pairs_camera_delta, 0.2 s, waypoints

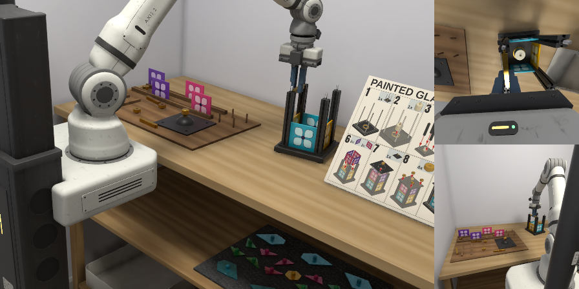R 229 -162 1540, -5 92 39, 87 23 -43, 10. Base. Camera 626, 6 -92 -39

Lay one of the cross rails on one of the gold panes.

position x=+0 y=+6 z=+3 grip=-10 | base forward=+0 left=+0 turn_left=+0.0
